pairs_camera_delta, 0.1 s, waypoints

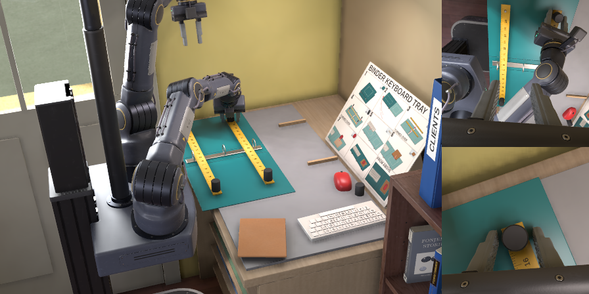R 35 -106 2289, 6 48 87, 100 -5 -3, 44. L -95 -356 2066, 12 95 29, 96 -18 21, 39. Base. Camera 1111, -6 -86 -51

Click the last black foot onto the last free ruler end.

R: position x=-1 y=-28 z=-14 grip=-8 | L: position x=+0 y=+0 z=-1 rotation rx=+0.0 ry=+0.1 rz=+0.0 | base forward=+0 left=+0 turn_left=+0.0
